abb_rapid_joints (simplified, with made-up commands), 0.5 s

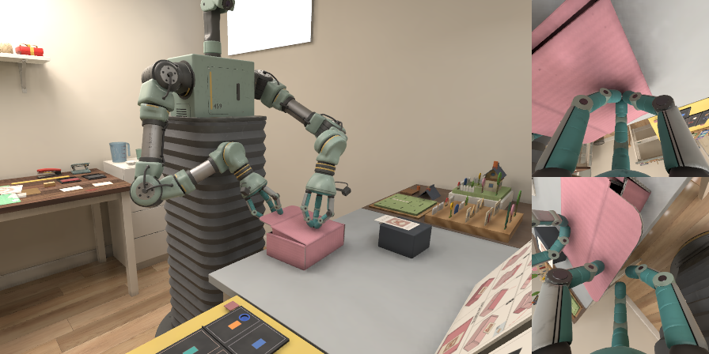R joints 10 21 -55 131 35 -105 -89, 357 -20 888, 52 30 -80, -84 2 -54, 31, tips 0 -34 146, 15 9 147, -16 9 146. L joints 57 18 -74 84 93 -89 -90, 508 -1 893, 2 -31 -95, 100 7 0, 3, tips 0 12 145, 10 -1 144, -6 -2 144. Torso joints 490. Base. Camera 1034 -722 1236, -69 69 -22, 70 71 1
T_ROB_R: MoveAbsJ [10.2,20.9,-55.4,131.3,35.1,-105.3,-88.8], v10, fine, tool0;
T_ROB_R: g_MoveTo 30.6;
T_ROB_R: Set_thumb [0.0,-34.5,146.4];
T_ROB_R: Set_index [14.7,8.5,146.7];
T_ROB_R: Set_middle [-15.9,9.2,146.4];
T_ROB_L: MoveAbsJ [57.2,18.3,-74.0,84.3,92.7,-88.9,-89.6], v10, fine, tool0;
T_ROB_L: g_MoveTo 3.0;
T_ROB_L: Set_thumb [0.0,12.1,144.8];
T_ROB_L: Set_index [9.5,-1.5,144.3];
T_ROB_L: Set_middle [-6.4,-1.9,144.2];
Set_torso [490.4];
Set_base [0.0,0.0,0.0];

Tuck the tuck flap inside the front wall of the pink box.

T_ROB_R: MoveAbsJ [16.0,10.6,-45.8,129.2,64.5,-136.6,-79.7], v100, fine, tool0;
T_ROB_R: g_MoveTo 15.3;
T_ROB_R: Set_thumb [0.0,-21.0,146.9];
T_ROB_R: Set_index [9.0,5.2,147.0];
T_ROB_R: Set_middle [-10.5,6.1,146.7];
T_ROB_L: MoveAbsJ [56.1,18.3,-74.0,83.6,91.7,-87.9,-91.3], v30, fine, tool0;
T_ROB_L: g_MoveTo 23.6;
T_ROB_L: Set_thumb [0.0,-11.4,130.5];
T_ROB_L: Set_index [-18.4,12.5,121.8];
T_ROB_L: Set_middle [22.1,13.8,119.8];
